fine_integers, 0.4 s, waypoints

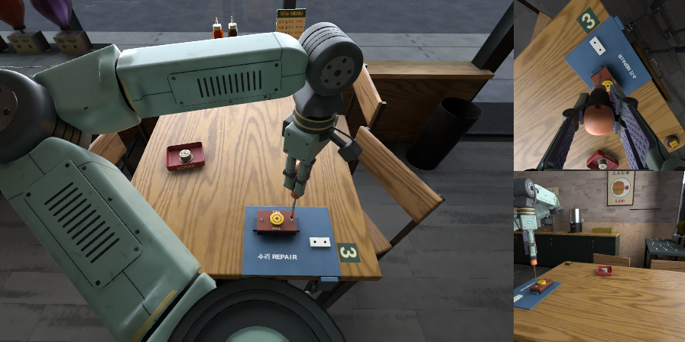R 540 -89 207, 0 0 -100, -77 64 0, 30. Base. Head 0 50. Camera 233 0 596, 64 0 -77, 0 -100 0
54030,-8928,20708,13398,-28397,3,3038,0,0,0,5,8719

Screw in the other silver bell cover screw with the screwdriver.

53994,-8738,20669,24827,-19217,15,2159,-1,-1,0,-1,8716
